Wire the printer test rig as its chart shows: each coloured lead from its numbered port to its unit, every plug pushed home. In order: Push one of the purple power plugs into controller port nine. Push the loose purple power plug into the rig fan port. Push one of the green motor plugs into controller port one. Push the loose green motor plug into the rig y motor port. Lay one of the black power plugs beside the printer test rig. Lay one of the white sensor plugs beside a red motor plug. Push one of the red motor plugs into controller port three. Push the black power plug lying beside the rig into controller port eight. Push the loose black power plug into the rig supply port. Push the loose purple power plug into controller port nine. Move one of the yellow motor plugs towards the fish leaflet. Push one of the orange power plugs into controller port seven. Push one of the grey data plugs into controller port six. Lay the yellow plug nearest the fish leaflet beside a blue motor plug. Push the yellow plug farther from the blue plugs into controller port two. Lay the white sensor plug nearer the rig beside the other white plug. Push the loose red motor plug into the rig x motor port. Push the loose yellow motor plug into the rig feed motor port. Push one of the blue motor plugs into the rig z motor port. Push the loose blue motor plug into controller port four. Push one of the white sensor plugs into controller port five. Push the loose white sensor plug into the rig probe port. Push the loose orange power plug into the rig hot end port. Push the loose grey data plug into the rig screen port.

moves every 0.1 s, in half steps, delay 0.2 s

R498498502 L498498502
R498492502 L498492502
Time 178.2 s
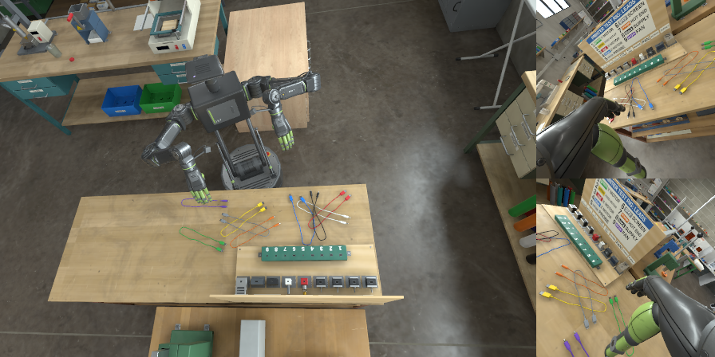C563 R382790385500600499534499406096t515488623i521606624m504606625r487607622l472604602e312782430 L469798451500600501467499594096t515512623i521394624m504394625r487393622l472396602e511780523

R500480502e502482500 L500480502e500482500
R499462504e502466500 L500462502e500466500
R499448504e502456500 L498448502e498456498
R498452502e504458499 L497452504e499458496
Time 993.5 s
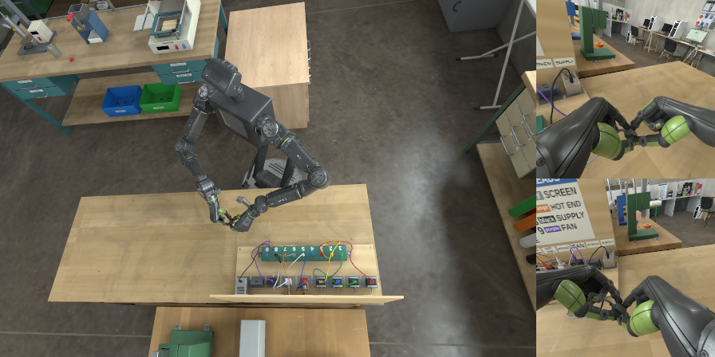C563 R396845362562575478463503407000t515536624i516557626m507545563r490543556l478542551e335815462 L401844361435570529533492594005t515468624i516439626m506457573r490460566l478461560e512787390

L497498505t501491498i501510497m500500498r500500497l501499498
Lt501490498i501510497m500500497l501500497
Lt501490497i502510497m500500497r500500497l501500497
Lt501488496i502511496m500500497r500500497l500500498
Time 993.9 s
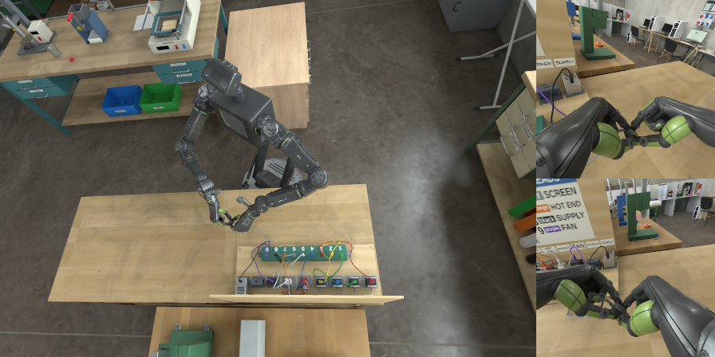C563 R396845362562575478463503407000t515536624i516557626m507545563r490543556l478542551e335815462 L401844361435570529533492594002t515466624i516443625m506457573r490460565l479461559e512787390

Lt501487496i502513496m500500497r500500497l500500498
Lt501486496i502514495m500500497r500500497l500500498
Lt501485495i502515494m500500497l500499498
Lt502483495i503516494r500499498l500499498
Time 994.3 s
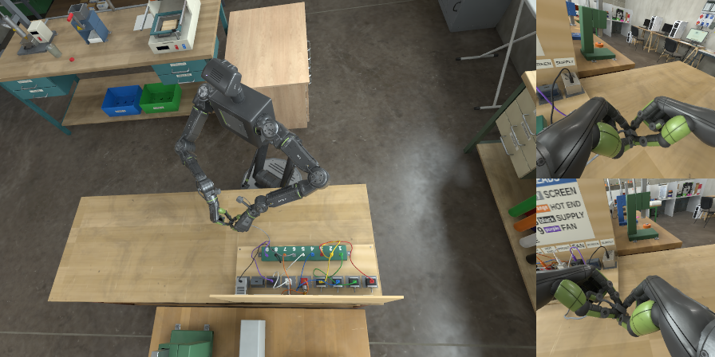C563 R396845362562575478463503407000t515536624i516557626m507545563r490543556l478542551e335815462 L401844361435570529533492594001t515465624i516443626m506456568r490460561l479461556e512787390

Lt502482494i503517493m500499497r500499498l500499498
hold
Li503518493r499499498l500499498
hold
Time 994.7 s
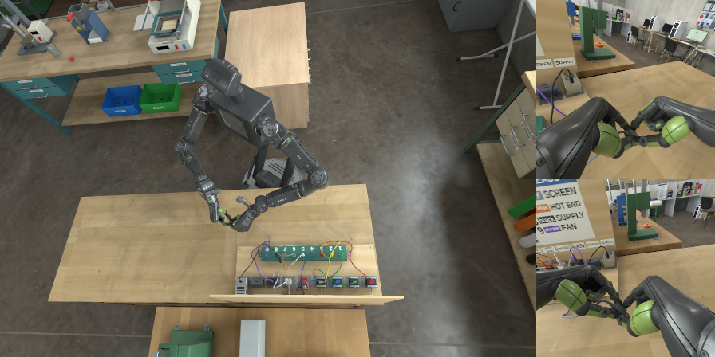C563 R396845362562575478463503407000t515536624i516557626m507545563r490543556l478542551e335815462 L401844361435570529533492594001t515465624i516444625m506455565r491459558l479460553e512787390

Rt504520492i504479491
Rt502509497i502490497 Lt502482494m500500499r500499499l500499499
Rt500499500i500501500
Rt500498500i500503500
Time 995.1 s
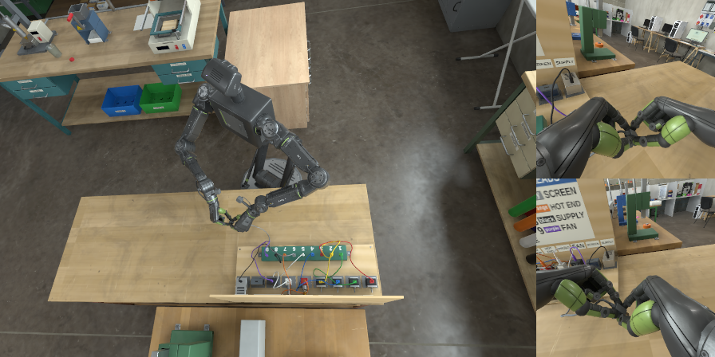C563 R396845362562575478463503407000t515536624i516557626m507545563r490543556l478542551e335815462 L401844361435570529533492594001t515465624i517444626m506455564r490458557l478459551e512787390

Rt500496500i499504500
Rt500491500i499509499m500500502r500499502l500499501
Rt501490500i499509499m500500504r500498506l501498505
Rt502491500i500506499m500499504r500499504l500499504 Lt503485495i502515494r500499499
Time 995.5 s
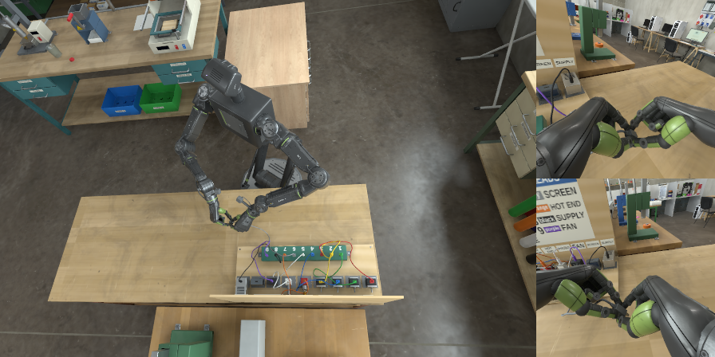C563 R396845362562575478463503407005t514533624i515561626m507545563r490543556l478542551e335815462 L401844361435570529533492594001t514465624i517444626m506455563r490458556l478458551e511787390

Ri500501500m500499507r500497504l501498504 Lt502490497i501510497
Rt500502500m500500504r500498504l501498503 Lt502491497i501509497
Ri500498500m500501504l501499503 Lr500500501
Rt499504500m500500502 Ll501501501
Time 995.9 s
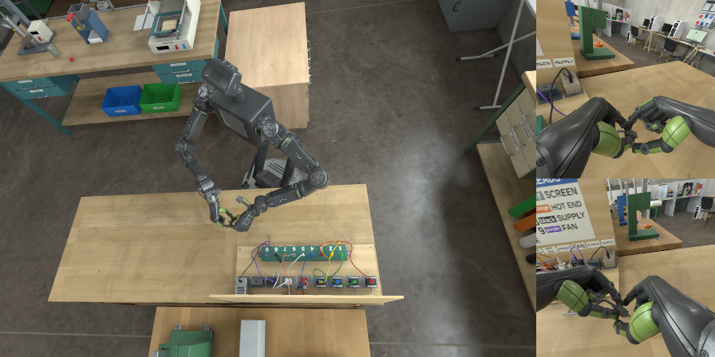C563 R397845362562575478463503407017t516523624i515568625m507544568r490541561l478540555e335815462 L401844361435570529533492594001t514465624i517444626m506455563r490457556l478458551e511787390

Ri500499500m500500502r500500502l500500501
Rt500497500i500504500m500500502l500500501 Lt502490498
Rt500493500i500507500r500501501l500500501 Lt501488497i501512496
Rr499501501
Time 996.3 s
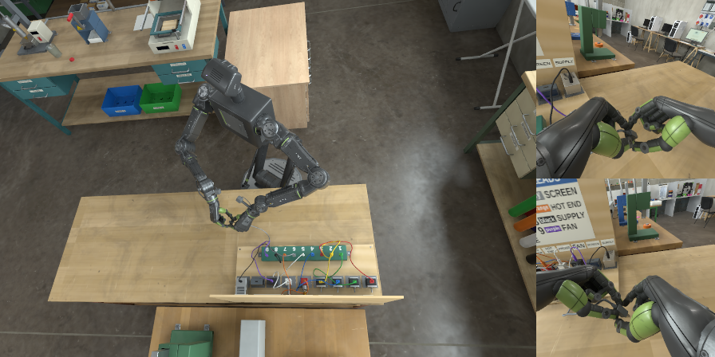C563 R396845362562575478463503407014t515526624i515567625m507544572r491539565l479538558e335815462 L401844361435570529533492594001t514466624i517443626m506455563r490457557l479459552e511787390

Rm499499501 Lt502487496r500500499l500499499
hold
hold
hold
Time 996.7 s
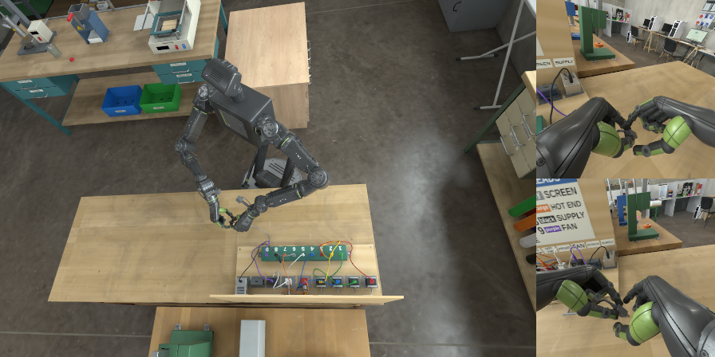C563 R396845362562575478463503407023t515520624i515573625m506544574r490540566l479539559e335815462 L401844361435570529533492594001t514465625i516443626m506455563r490457556l478458551e511787390

R497492504
R492486507
R481476510
R470464516e472478508
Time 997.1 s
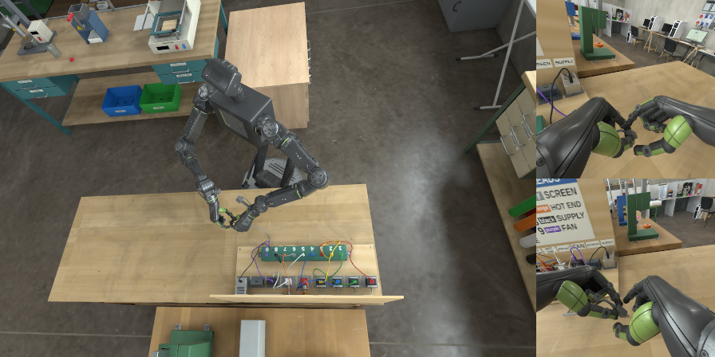C563 R396844362562575478463503407023t515520624i515574625m506543574r490540566l479539559e335815462 L401844361435570529533492594001t514465625i516443626m506455563r490457556l478458551e511787390

R449456530497502504500e454476523 L500482500497498495500
R429456547494504507500e440482545 L503462495494494491500
R416464560492506509500e434490562 L512452472491490484500
R414472568492506509500e436494572 L522454443490488478500
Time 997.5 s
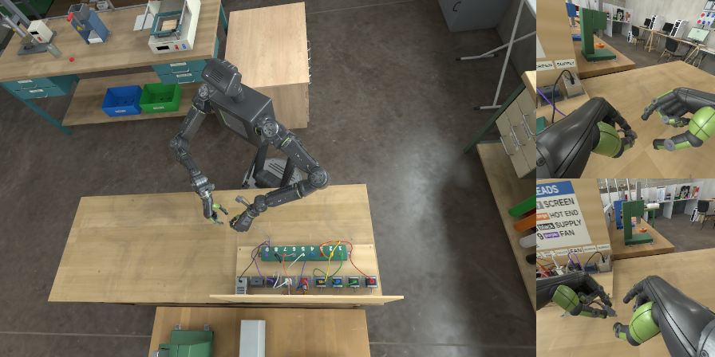C563 R385836368559577475461500408023t515520624i515574625m506543574r490540566l479539559e325811468 L401840360437573526531493595001t514465625i516443626m506455563r490457556l478458551e512786390

R416480570492506509500e441496580 L530458425491486474500
R414482570492506511500e444490582 L538464416491486474500
R414484570492506511500e449486587 L542470415491486474500
R416484570492506509500 L542470415491486474500i502513495
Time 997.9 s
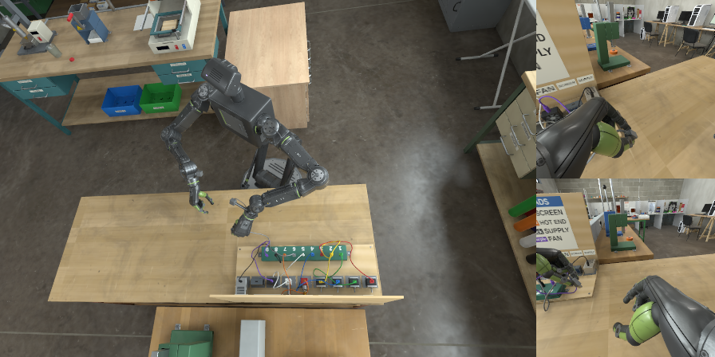C563 R366831382552579467457491410023t515520624i515574625m506543574r490540566l479539559e311809485 L408832344449585515520495598001t514465625i516443626m506455563r490457556l478458551e510783388

R416484570494504509500 L540474414492486472500t502485495i502515494
R414484570494504509500 L541480412492484472500t502482494i503517493
R414482570492506509500 L537490412492484472500t503480493i504519492e457492473
R416482570492508509500 L533498409494484472500t503478492i504521491
